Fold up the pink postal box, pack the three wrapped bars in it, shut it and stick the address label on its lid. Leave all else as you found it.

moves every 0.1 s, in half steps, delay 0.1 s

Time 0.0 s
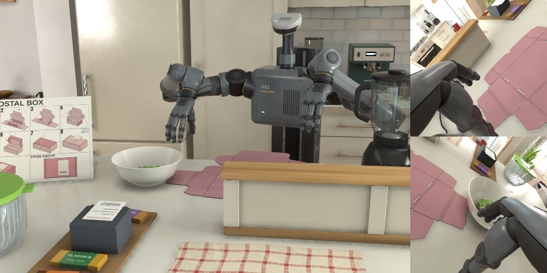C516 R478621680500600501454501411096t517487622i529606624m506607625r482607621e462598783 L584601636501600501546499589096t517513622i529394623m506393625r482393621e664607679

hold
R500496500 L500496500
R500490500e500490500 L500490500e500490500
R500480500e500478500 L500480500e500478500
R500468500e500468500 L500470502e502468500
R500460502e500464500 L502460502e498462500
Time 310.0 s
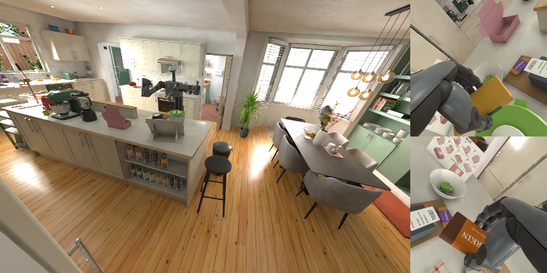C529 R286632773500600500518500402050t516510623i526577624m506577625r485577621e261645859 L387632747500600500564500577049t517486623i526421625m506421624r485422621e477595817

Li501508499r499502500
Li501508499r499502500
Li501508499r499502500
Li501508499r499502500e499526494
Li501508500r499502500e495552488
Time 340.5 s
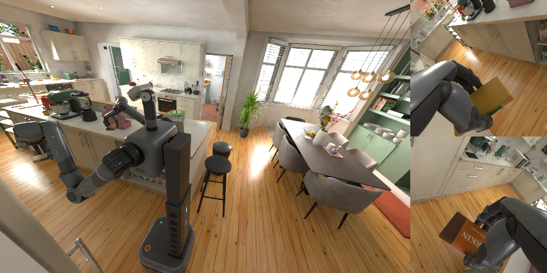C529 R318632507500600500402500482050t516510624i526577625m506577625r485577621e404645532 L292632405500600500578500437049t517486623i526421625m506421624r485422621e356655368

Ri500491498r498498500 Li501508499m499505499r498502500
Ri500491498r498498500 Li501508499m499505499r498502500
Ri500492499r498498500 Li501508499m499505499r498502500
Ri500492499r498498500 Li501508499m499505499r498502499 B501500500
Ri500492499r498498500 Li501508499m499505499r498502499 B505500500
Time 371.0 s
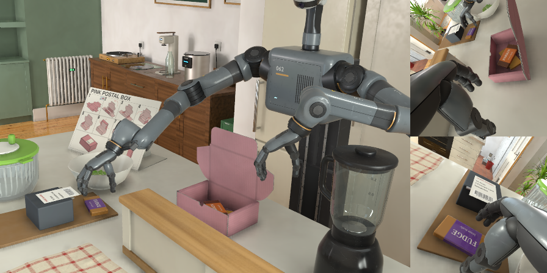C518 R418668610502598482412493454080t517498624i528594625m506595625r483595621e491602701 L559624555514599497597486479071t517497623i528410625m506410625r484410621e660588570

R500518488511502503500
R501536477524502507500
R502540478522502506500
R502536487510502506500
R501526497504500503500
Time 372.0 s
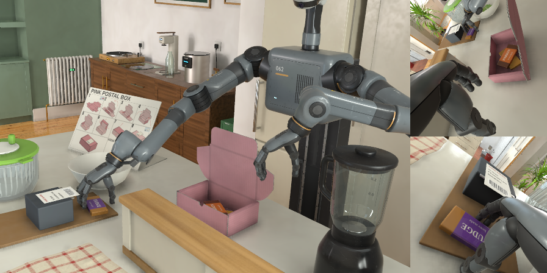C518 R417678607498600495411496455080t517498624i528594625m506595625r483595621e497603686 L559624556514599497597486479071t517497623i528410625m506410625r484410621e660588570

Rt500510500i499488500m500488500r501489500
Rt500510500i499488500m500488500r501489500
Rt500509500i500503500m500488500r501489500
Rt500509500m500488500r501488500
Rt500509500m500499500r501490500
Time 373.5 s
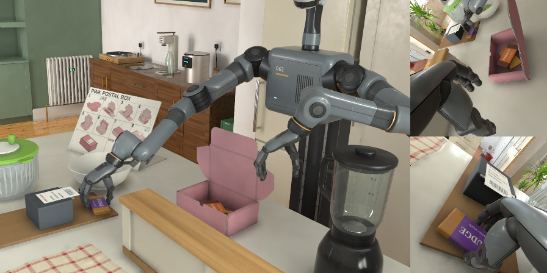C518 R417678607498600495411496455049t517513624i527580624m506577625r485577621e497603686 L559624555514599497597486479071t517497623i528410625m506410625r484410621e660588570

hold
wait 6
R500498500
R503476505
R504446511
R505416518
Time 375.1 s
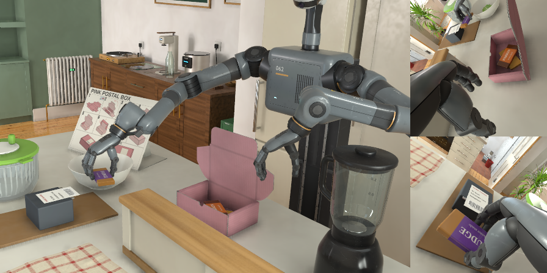C518 R422650611497600495415495447049t517513624i527579625m506577625r485577621e486593708 L559624555514599497597486479071t517497623i528410625m506410625r484410621e660588570

R540496494500462500500
R538498495500462500500
R541498495500462500500
R541498495501462502500
R541498495503464501500
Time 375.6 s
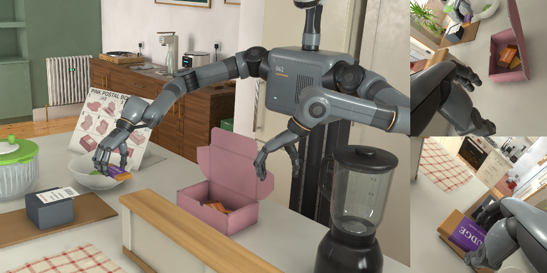C518 R433649610499600495440495420049t517513624i527579625m506577625r485577621e485591714 L558624555514599497597486479071t517497623i528410625m506410625r484410621e660588570

R541498495502464499500
R540498494500462500500
R538498495501462502500
R539498496503464501500
R539498496502464499500
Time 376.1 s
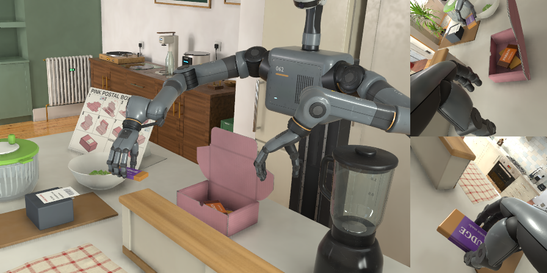C518 R444649609499600496471496404049t517513624i527579625m506577625r485577621e484589716 L558624555514599497597486479071t517497623i528410625m506410625r484410621e660588570

R540498494500462500500
R540498494501462502500
R541498495503462501500
R541498495503462501500e499494487
R539500496501462502500e499496487
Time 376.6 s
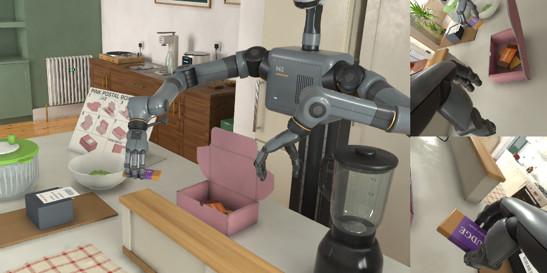C518 R456649607500600497511497401049t517513624i527579625m506577625r485577621e484588714 L559624555514599497597486479071t517497623i528410625m506410625r484410621e660588570

R539500496500464500500
R540498494502464499500
R540498494503462501500
R538498495501462502500
R541498495501462502500
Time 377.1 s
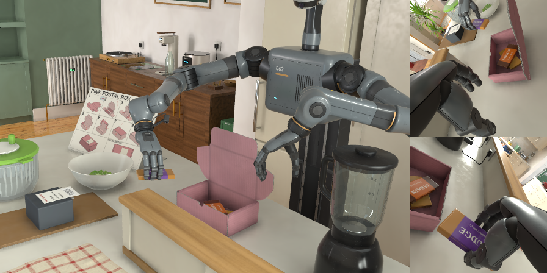C518 R466649606500600498542498409049t517513624i527579625m506577625r485577621e485589709 L559624555514599497597486479071t517497623i528410625m506410625r484410621e660588570

R539500496503464501500
R539500496502464499500
R541498495502464499500
R540498494503464501500
R542500493501462502500
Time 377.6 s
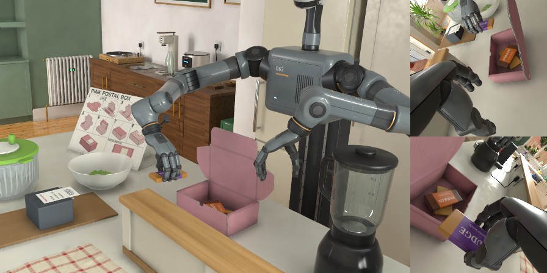C518 R477649604501600499571499430049t517513624i527579625m506577625r485577621e486590701 L558624555514599497597486479071t517497623i528410625m506410625r484410621e660588570

R544502493500462500500e506498465
R544502493502464499500e507496464
R546502492502464499500e509496463
R548502491502462499500e513502461
R548502491502462499500e515504457
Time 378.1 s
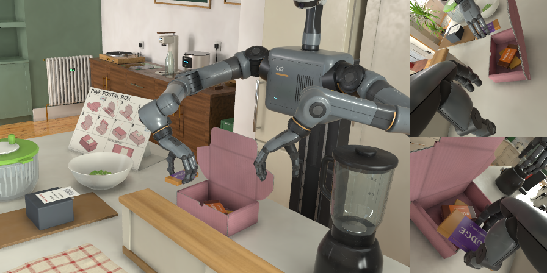C518 R491649602501600500593499463049t517513624i527579625m506577625r485577621e489590692 L559624555514599497597486479071t517497623i528410625m506410625r484410621e660588570

R548504491503464498500e518502458
R550504491501464497500e518500458
R550504491501462497500
R548504491502464499500
R548504491502464499500
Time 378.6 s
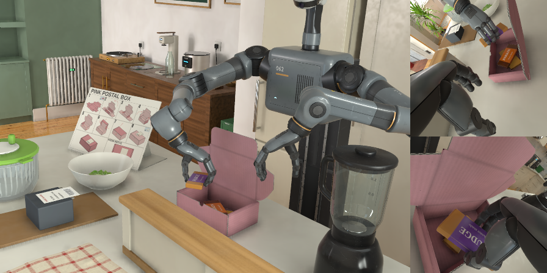C518 R503650600503600502600497495049t517513624i527579625m506577625r485577621e494591680 L559624555514599497597486479071t517497623i528410625m506410625r484410621e660588570

R548504491502462499500
R547504490502462499500
R547504490502464499500
R534502495502476499500
hold
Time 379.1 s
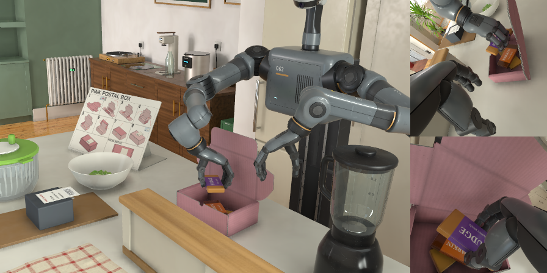C518 R517652597503600505595496530049t517513624i527579625m506577625r485577621e502591670 L559625555514599497597486479071t517497623i528410625m506410625r484410621e660588570

hold
hold
hold
hold
R506532506
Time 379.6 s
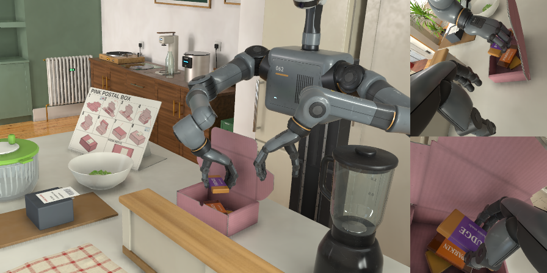C518 R516652597503600505595496530049t517513624i527579625m506577625r485577621e502591670 L558624555514599497597486479071t517497623i528410625m506410625r484410621e660588570

R509562511
R508574509
R504568507e517522493
R502556503e516514491
R502536499t499515498i501497500m500490498r500498500
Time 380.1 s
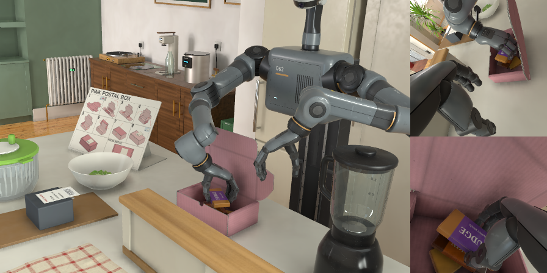C518 R518668600503600505595495530049t517513624i527579625m506577625r485577621e506598669 L558624555514599497597486479071t517497623i528410625m506410625r484410621e660588570

R502518499
hold
hold
hold
Rt500511499i500498500m500492499
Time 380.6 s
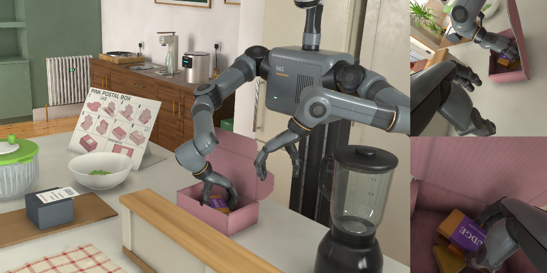C518 R518672599503600505595496530049t517513623i527579625m506577625r485577621e507598668 L559624555514599497597486479071t517497623i528410625m506410625r484410621e660588570

Rt500504500i500499500m500497500r500499500
Rt500499500i500501500m500501500r500501500
Rt500499500m500501500r500502500
R498500501t500499500i500502500m500502500r500503500
Rt500498500i500503500m500502500r500503500
Rt500495500i501506500m500507500r499507500
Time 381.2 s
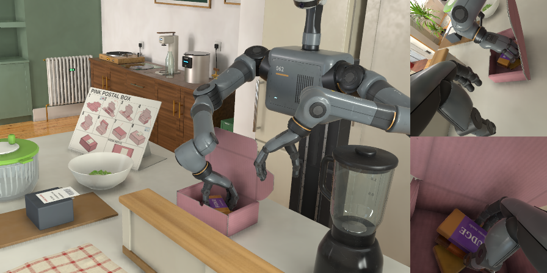C518 R518672599503600505595496530054t517510624i527582625m506580625r485579621e507598668 L559624555514599497597486479071t517497623i528410625m506410625r484410621e660588570

Rt500490500i501509500m500513499r499511500
Rt500493500i501506500m500510499
Rt500497500m500505499
hold
Rt500501500
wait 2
R500494500
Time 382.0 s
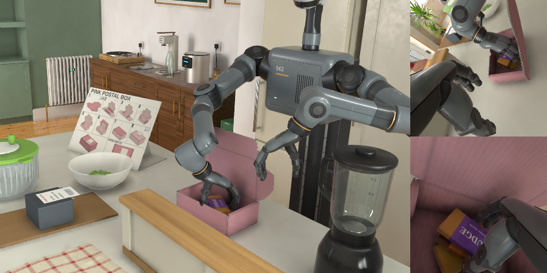C518 R518672599503600505595496530070t517503624i527589625m506590624r484590621e507598668 L559624555514599497597486479071t517497623i528410625m506410625r484410621e660588570

R500470500
R496442497
R488422495500504500500
R482418496500508500500
R472440504498518501500e466474528
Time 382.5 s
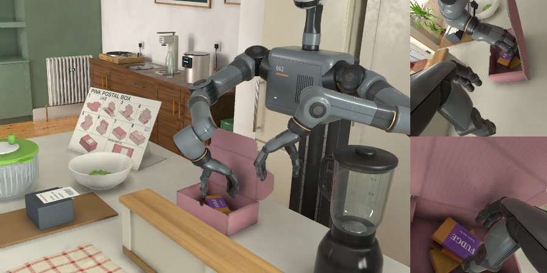C518 R515654598503600504597496525070t517503624i527589625m506590624r484590621e501593671 L559624555514599497597486479071t517497623i528410625m506410625r484410621e660588570

R464464513497528504500
R461480520497532504500
R461484520497532504500
R462484519497532504500
R464484518497532504500
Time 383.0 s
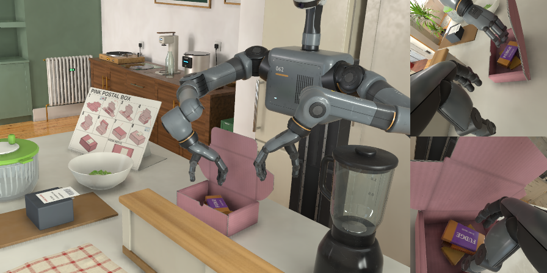C518 R505649603500600502600501498070t517503624i527589625m506590624r484590621e492591685 L558624555514599497597486479071t517497623i528410625m506410625r484410621e660588570

R463484516497532504500
R465484515497530504500
R478490510499518503500
hold
hold
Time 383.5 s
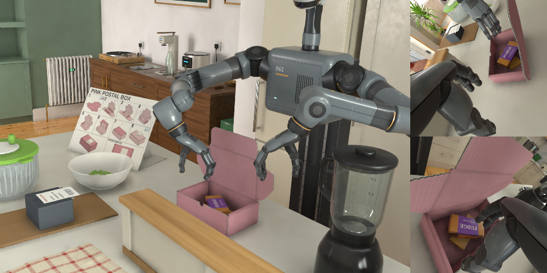C518 R498646606497600501597503478070t517503624i527589625m506590624r484590621e488590694 L558624556514599497597486479071t517497623i528410625m506410625r484410621e660588570

hold
hold
R491492512501514502500t500503500i500497500m500497500r500498500 Lt500496500i500502500m500503500r500502500
R480486525502530503500t500508500i499491500m500491500r501492500e483486548 Lt500491500i499508500m500508500r501508500
R475482530502538503500t500512500i499488500m500488500r501489500e482482554 Lt500487500i499512500m500512500r501511500
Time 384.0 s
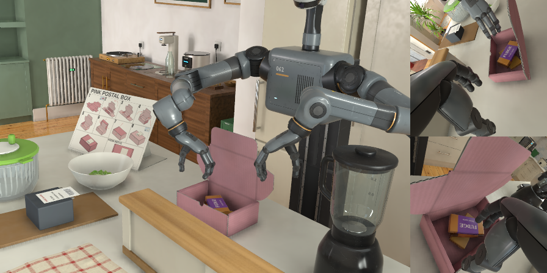C518 R496645608495600502594505467064t517506624i527586625m506588624r484588621e486588698 L559625555514599497597486479065t517494623i527412625m506413625r484412621e660588570

R477482529501538502500t500511500i499488500m500488500r501488500 Lt500488500i499511500m500512500r501511500
R479482528502536503500t500511500i499489500m500488500r501488500 Lt500489500i499512500m500512500r501512500
R478482526504536503500t500509500i500495500m500495500r500495500 L500502504t499500500i500501500m500501500r501506500
R480482525504536503500t500502500i500496500m500495500r500495500 L500504528502492492500t500495499i500503499m500501499r501506500
R478482526502536503500t500502500 L498506554504482482500t500499500i500503500m500503500
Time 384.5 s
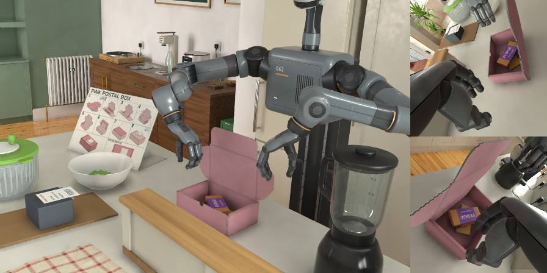C518 R490640616494600507577509437036t517520624i526573625m506573624r485574621e483584713 L559625558516599498597484481042t517483623i526424625m506424625r485427621e659588570

R477482529502536503500i500498500m500499500 L497506568503478480500t500497500
R477482529502536503500t500506499i500496499m500499500 L496508571503478480500t500500501i500501500m500501500
R479484528504536503500t500501500i500499500 L498508570504480479500t500494500i500503500m500501500
R482484526504536503500t500506499i500497500m500498500 L500508562505482481500t500499500i500501500
R492482527505536502500t500499500i500502500m500500501e502472536 L500506537503488489500t500497499i500502500m500502500
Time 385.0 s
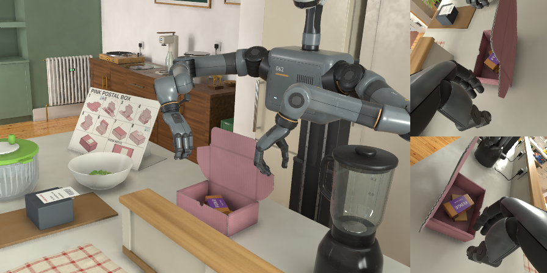C518 R484635623494599512550513414031t517523623i526569625m506571624r485572621e483580725 L558627577535594507594465499032t517477624i526429625m506428624r485429621e653589568

R505482529510534501500m500500501 Lt500501500i500499500m500501500
R520484532513532499500i500502500m500501500 Li500499500
R530486534517532497500
R533486534518532499500
R533486534518532499500 Lt500499500i500501500
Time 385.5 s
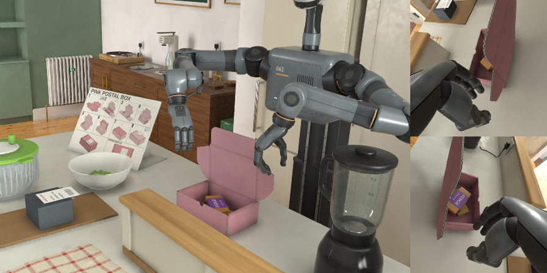C518 R491630634500596527518527405032t517522623i526571625m506571625r485572621e484573732 L559627578536593508593464501033t517478624i526428625m506429624r485429621e652589568

R531486535517534497500
R530486534517530497500
R519490522511518499500
hold
hold
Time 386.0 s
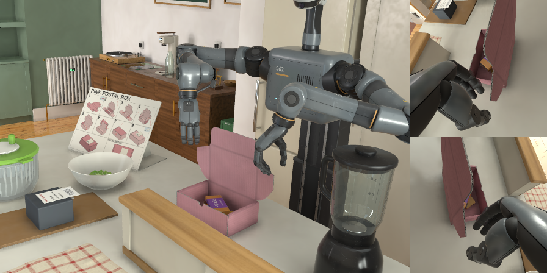C518 R496627640507593536501536407032t517522623i526571625m506571625r485572621e485570735 L559627578536593507593464501032t517477623i526429625m506429624r485429621e652589568

hold
hold
R513528490 L492528514
R524556482 L482554526
R527566478 L477566529
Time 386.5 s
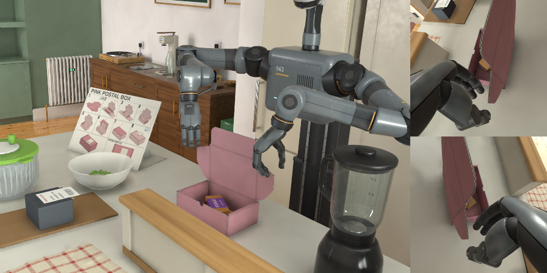C518 R499635637507593536501536407032t517522623i526571625m506571625r485572621e484574732 L556635582536593507593464501032t517477623i526429625m506429624r485429621e650593568

R524562477498500501500 L479562523
R515538487 L488538516
R508510498
R504500503
hold
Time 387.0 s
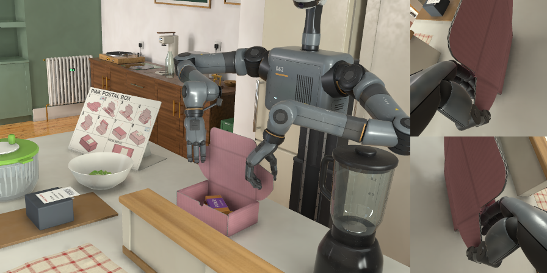C518 R502642635506593535501535406032t517522623i526571625m506571625r485572621e484579729 L554641584536593507593464501032t517477623i526429625m506429624r485429621e648597569

R500500500500498500500t500502500i500498500m500497500r500497500 L499500498t500497500i500503500m500503500r500504500
R499500498497492499500t500504500i500496500m500495500r501494500 L496500497502508503500t500495500i500505500m500505500r501506500
R499498498495486496500t500504500i500496500m500495500 L496498500503516505500
R499496498495484496500t500504500i500496500m500495500r501494500 L497498499503518505500t500496500i500505500m500505500r501506499
R499496498494482497500t500504500i500496500m500495500r501494500e499490503 L496496497504520507500t500496500i500505500m500505500r501506499
